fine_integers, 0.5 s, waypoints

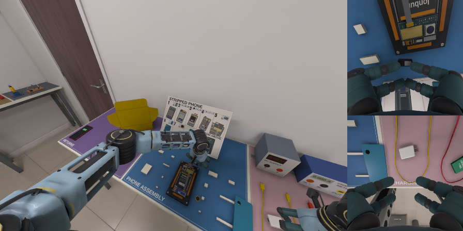R 297 -339 130, 0 1 -100, -20 -98 -1, 36, tips 19 -26 110, 19 26 110, -19 26 110, -19 -26 110. L 523 -23 46, 16 -7 -98, 40 92 0, 14, tips 19 15 108, 19 -15 108, -19 -7 108, -19 7 108. Base. Camera 138 19 646, 77 20 -61, 25 -97 0
29742,-33930,12994,-31199,3113,27,3589,1857,-2593,11022,1857,2617,11045,-1857,2574,11002,-1857,-2576,11004,52293,-2254,4638,6082,29021,-576,1441,1852,1522,10805,1857,-1539,10809,-1857,-663,10841,-1857,650,10845,0,0,0

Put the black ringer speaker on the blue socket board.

29699,-33918,13064,-31171,3091,23,3578,1857,-2615,10994,1857,2685,11056,-1857,2681,11040,-1857,-2691,11041,38802,2018,5138,3399,29468,-242,0,1852,1322,10705,1857,-1289,10759,-1857,-423,10693,-1857,412,10694,27,40,4
